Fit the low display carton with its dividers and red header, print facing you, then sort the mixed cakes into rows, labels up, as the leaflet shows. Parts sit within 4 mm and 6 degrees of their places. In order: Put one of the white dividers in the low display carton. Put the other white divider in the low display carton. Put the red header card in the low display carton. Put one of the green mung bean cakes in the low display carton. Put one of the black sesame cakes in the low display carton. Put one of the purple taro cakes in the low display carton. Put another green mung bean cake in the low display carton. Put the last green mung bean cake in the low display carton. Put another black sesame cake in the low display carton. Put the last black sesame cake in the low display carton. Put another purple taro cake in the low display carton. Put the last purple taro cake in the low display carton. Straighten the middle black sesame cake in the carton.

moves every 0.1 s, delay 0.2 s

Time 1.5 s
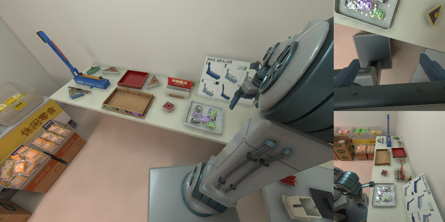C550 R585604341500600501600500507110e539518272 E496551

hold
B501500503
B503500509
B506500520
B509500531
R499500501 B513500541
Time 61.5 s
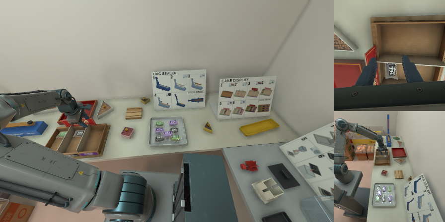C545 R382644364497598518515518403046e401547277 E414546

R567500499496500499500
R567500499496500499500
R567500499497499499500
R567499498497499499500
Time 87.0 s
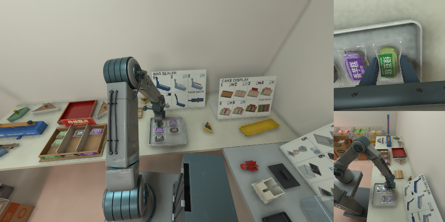C546 R484677388500600500500500600037e465550338 E414546

hold
R500486500
R500471500
R500454500
R499445499e492474471
R492440498
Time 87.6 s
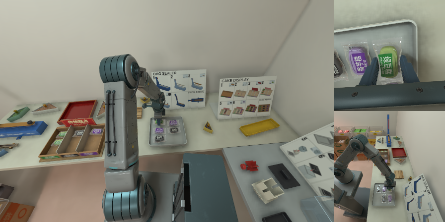C546 R484672388500600500500500600037e464547335 E414546

R481443494
R464459488499499500500
R449476483
R439490480498499500500
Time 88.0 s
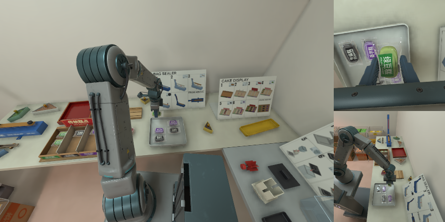C546 R481649387500600501500499600037e461536321 E414546

R437497479498499500500
R438500479
R438500479499499500500
R438500479499498500500
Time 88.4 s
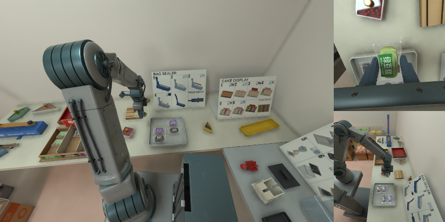C546 R458643379500600499499501600037e454531311 E414546

R438500479
R438500479499499500500
R437500479499499500500
R437500479
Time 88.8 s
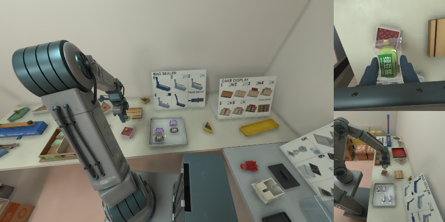C546 R430643370500600497497503600038e446530305 E414546

R437500480499499501500
R438500479
R438500479499498500500
R438500479499498500500
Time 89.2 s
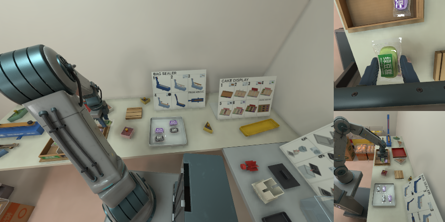C546 R405643361500600496496504600038e438531302 E414546

R438500479
R438500480499499501500
R437500479
R437501479499499500500
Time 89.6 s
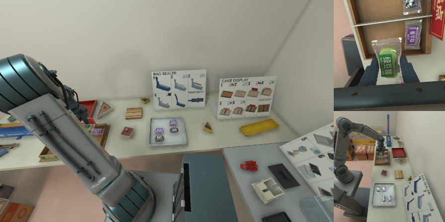C546 R380643352501600495494505600038e427535300 E414546

R438501479499499500500
R438500480499499500500
R439501480499499501500
R441507480499499501500
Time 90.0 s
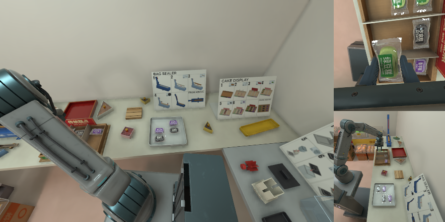C546 R355643344501600493492507599038e415542299 E414546

R448516482499499500500
R463529487499499500500
R478539493e478527501
R492538498
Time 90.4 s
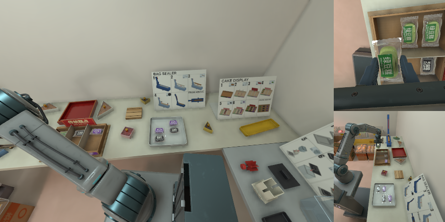C546 R332647336502600492491508599038e402553298 E414546

R498529500
R501515500
R501505500
hold
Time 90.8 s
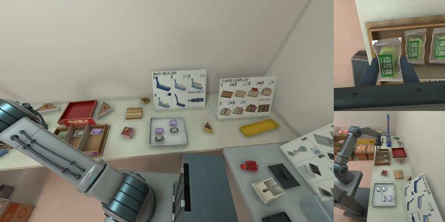C546 R329661335501600491490509599037e395562299 E414546

hold
R500511500500499500500
R500523499500498500500
R501531499500497500500
R500530499
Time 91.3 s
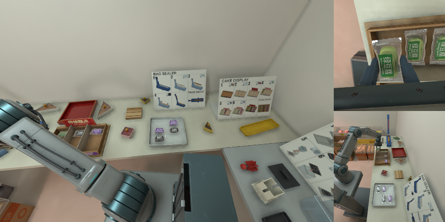C546 R329662335501600491490509599037e394563300 E414546

R501525499
R500519500
R500510500
R500503500
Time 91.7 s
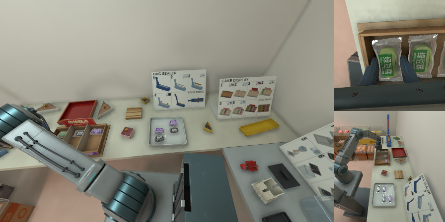C546 R329674334501600491487509599037e391568301 E414546

hold
hold
R500500500500500500509
hold
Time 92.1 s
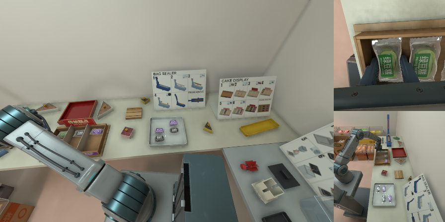C546 R329677334501600492487509599037e391570302 E414546

hold
hold
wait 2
R500486501
R500470503
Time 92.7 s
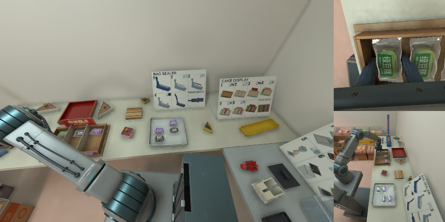C546 R329677334501600492487509599046e391570302 E414546

R500453503
R501446503
R507440502500504500500
R517442503500510500500
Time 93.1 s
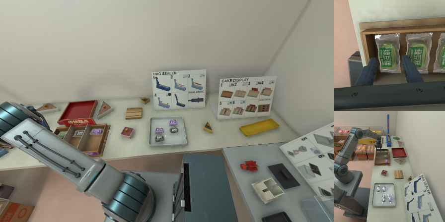C546 R329667335501600492487509599046e393565301 E414546

R537460505501521500500
R555481507501531500500
R566495508501538499500
R568498509501539499500
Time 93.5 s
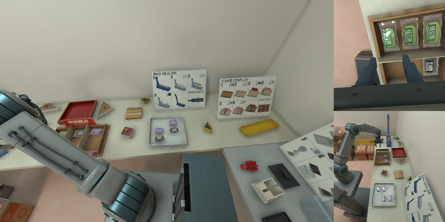C546 R336645336499600492502508600046e403551297 E414546

R568500509501539499500e531474486
R568500509501539499500e530477487
R568499509501539499500e529480488
R568499509501539499500
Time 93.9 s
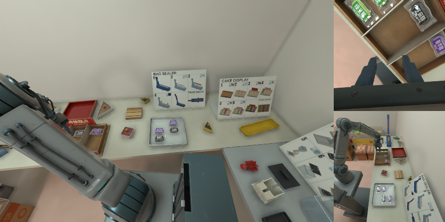C546 R363644340496600495553507585046e417537292 E414546

R568500509500539499500
R568500509500539499500
R568500509500538498500
R568500509500538498500
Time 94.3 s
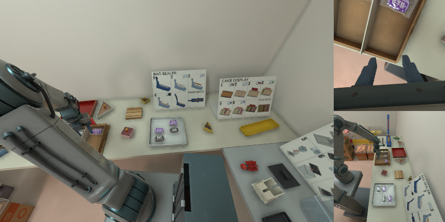C546 R390644344494600498589506544046e430530288 E414546

R568500509500539498500
R568499509500539498500
R568499509500539498500
R568500509500539498500
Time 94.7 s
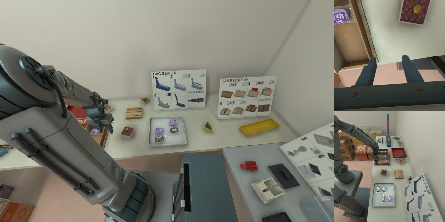C546 R418644348496600500600504491046e440526287 E414546

R568500509500539499500
R569500508500538499500
R569500508499538498500
R568501508499538498500
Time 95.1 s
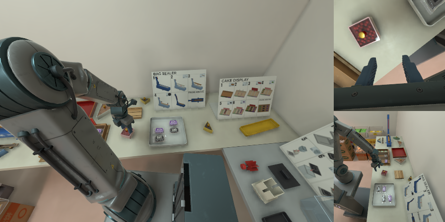C546 R445644352497600502580503440046e447524288 E414546

R565506509499538499500
R560513508499535499500
R545527506499526499500
R528539503500516499500
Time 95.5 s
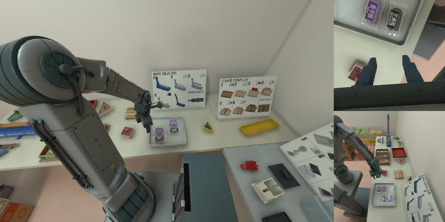C546 R473645355499600501538501408046e447526296 E414546

R513540501500507500500
R504531500
R500516500
R499506499
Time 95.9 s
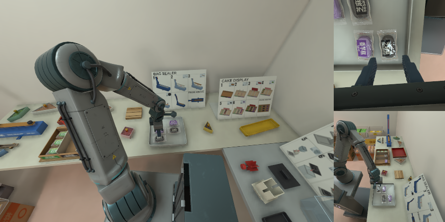C546 R486658357500600500512500401046e446534314 E414546

hold
hold
hold
hold
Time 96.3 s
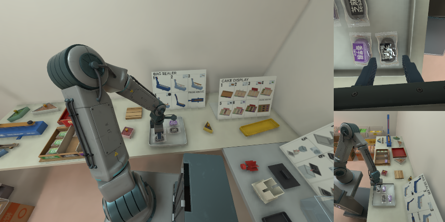C546 R486662357500600500512500401046e447536317 E414546

R500510501500500500504
R499521502
R499528502500501500500
R499527501
R500524500
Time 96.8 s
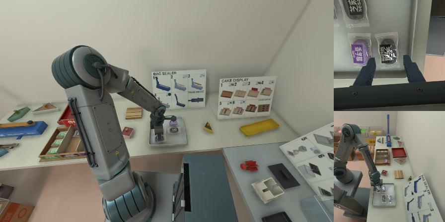C546 R486666357500600500512500401050e447538321 E414546

R500519500
R500511500
hold
hold
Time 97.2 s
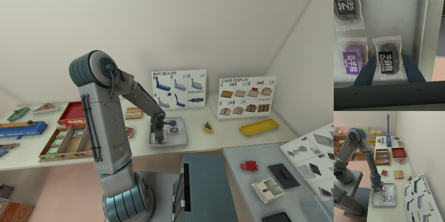C546 R486676357500600500511500401050e450543328 E414546

hold
R500500500500500500486
hold
hold
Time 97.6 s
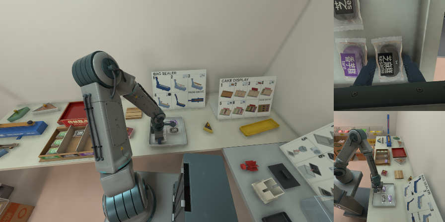C546 R486677357500600500511500401050e450543329 E414546

hold
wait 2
R500486500
R500470500
R500451500
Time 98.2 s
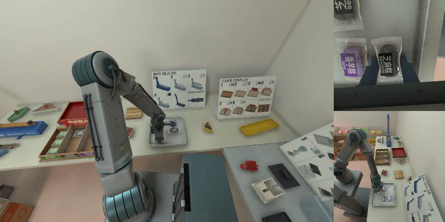C546 R486677357500600500511500401038e450543329 E414546

R498442500500499500500
R489438500500492499500
R476443499499484499500
R461460499499474500500
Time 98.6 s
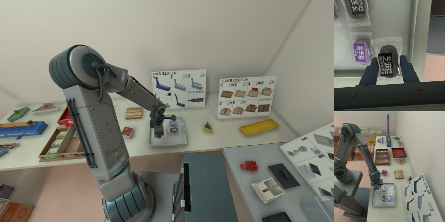C546 R485660357499600501512501401038e447535315 E414546

R451479499499468500500
R445493499500464500500
R443498498500463500500
R444500498500463500500
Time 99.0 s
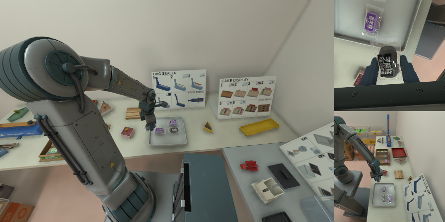C546 R472643357500600500542500409038e447526296 E414546

R444500499499463500500
R444500499499463500500
R445500498500463501500
R445500498500464501500
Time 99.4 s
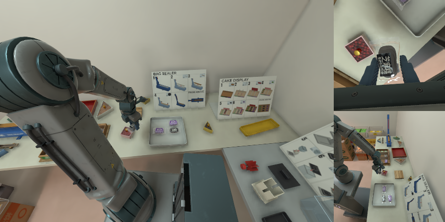C546 R449643356500600500582500442038e445525291 E414546

R445500498500464501500
R444500499500464500500
R444500498499464500500
R445500498499464500500
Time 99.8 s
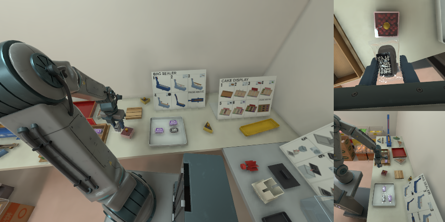C546 R427643355500600500600500490038e440526290 E414546

R445501498500463501500e478509503
R445500498500463501500e478510504
R444500498500464500500
R444500499500464500500
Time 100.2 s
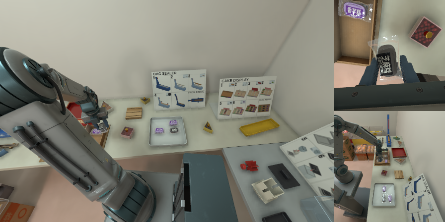C546 R404643354500600500591500541038e432530291 E414546

R445500499500464501500
R445500498499464501500
R445501498500464500500
R445507499500464500500
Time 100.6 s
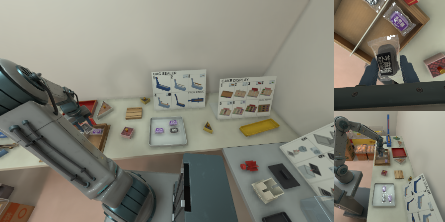C546 R382643353500600500560500580038e423535294 E414546

R449514499500466500500
R462528499500475501500
R477540499500485501500
R490540499500493501500
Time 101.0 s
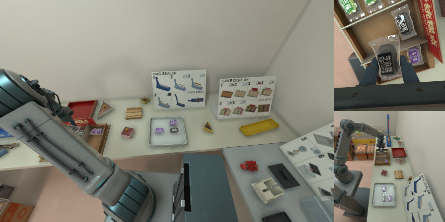C546 R360645352501600500514500599038e414543299 E414546

R497531500
R500516500
R501506500
hold
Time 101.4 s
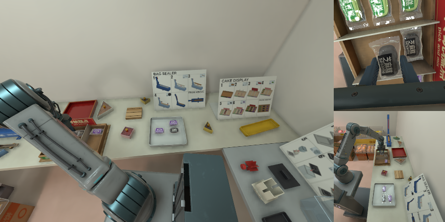C546 R354660352500600500499500600038e407551304 E414546

hold
hold
R501511500
R501523500
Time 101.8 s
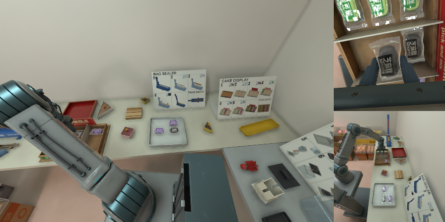C546 R354662352500600500499500600038e406551304 E414546

R501531499
R500530499500499500500
R500525499
R500519500
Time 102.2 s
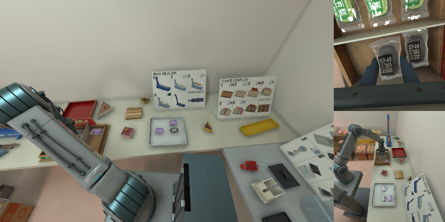C546 R354669352500600500499500600038e404555306 E414546

R500510500
hold
hold
R500500500500500500508
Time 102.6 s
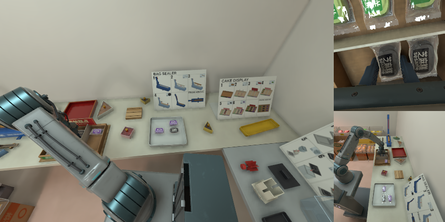C546 R354677352500600500498500600038e401559308 E414546

hold
hold
hold
hold
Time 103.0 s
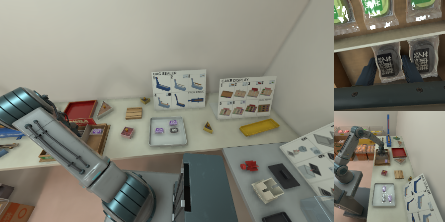C546 R354677352500600500498500600046e401559308 E414546

hold
R500486500
R500470500
R500453500
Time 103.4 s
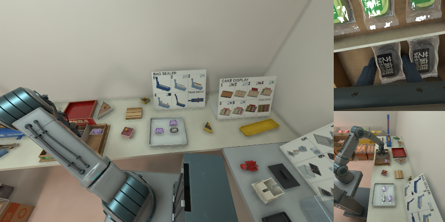C546 R354677352500600500498500600046e401559308 E414546

R502445500
R506440501
R516442502
R536460505
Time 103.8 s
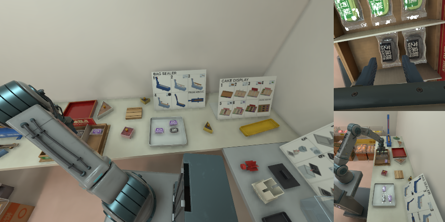C546 R354661352500600500498500600046e407551304 E414546

R555480508500499499500e532475493
R567495510e533478496
R568499509499499500500e533481498
R568500509499499500500
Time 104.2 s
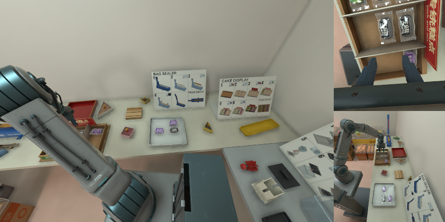C546 R367644354500600501498499600046e419539300 E414546

R568500509
R568500509500499499500
R568500509500498499500
R567499509
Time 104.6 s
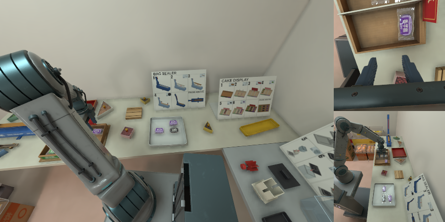C546 R391644357499600500496500600046e433532299 E414546

R568499509500499500500
R568500509500499500500
R568500509
R567500509500499499500
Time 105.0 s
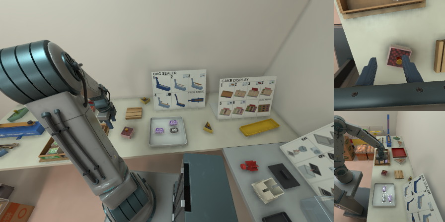C546 R422644362500600500494500600046e445528299 E414546

R568500509500499499500
R568500509
R568500510500499500500
R567500510500498500500
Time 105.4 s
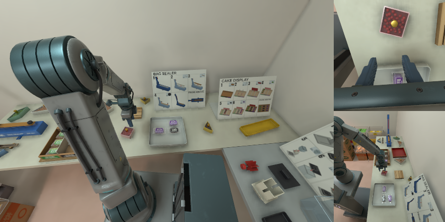C546 R446644365500600500493500600046e454526301 E414546

R568500509
R568500509
R567501509500499500500
R564506508
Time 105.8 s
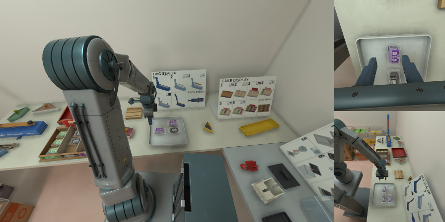C546 R477644370500600500491500600046e462527305 E414546

R560513508500499500500
R544527506
R528539504500499499500
R512540501
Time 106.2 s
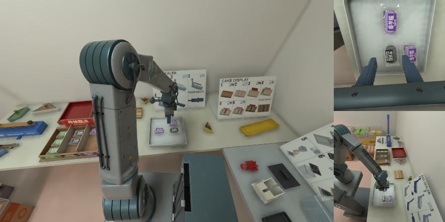C546 R503646373499600500490500599046e471531314 E414546

R504531500
R500516499
R499506500
hold
